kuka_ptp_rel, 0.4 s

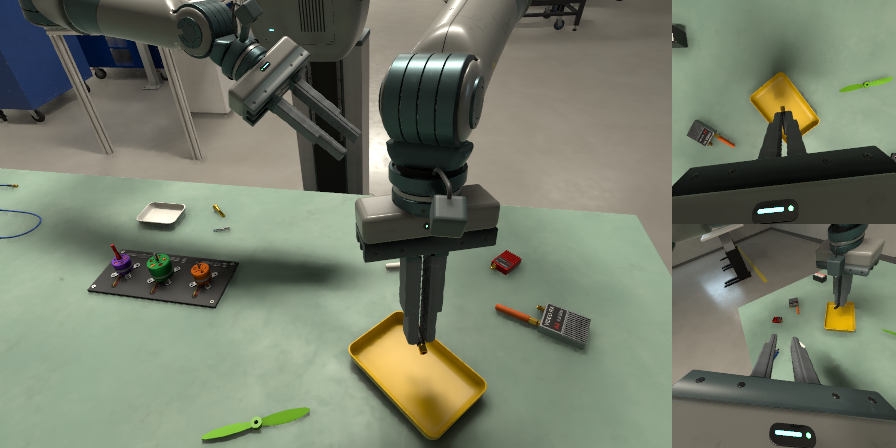R joints 94 12 -96 96 -93 28 -148, 614 241 186, 16 82 -55, 86 -39 -34, 26. L joints 99 27 -116 42 106 -73 37, 844 384 84, 16 6 -99, 40 -92 1, 8. Torso joints 619. Camera 1137 385 481, -73 -23 -64, -26 96 -5

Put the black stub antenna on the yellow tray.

R: PTP_REL {A1 0.02, A2 0.02, A3 -0.01, A4 0.06, A5 -0.06, A6 -0.02, A7 0.07}
L: PTP_REL {A1 -1.29, A2 -0.18, A3 -0.14, A4 -0.07, A5 -0.96, A6 1.98, A7 -0.38}
L: GRIP(0.0)
